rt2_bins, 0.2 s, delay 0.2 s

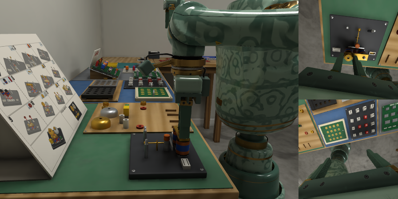R 332 -245 302, 0 0 -100, 0 -100 0, 110. L 385 426 69, 0 0 -100, -12 -99 0, 29. Base. Camera 488 893 266, -6 -96 -27, -100 6 1

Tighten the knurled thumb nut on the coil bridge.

0 128 128 128 128 128 128 0 128 128 128 129 128 208 189 128 128 128
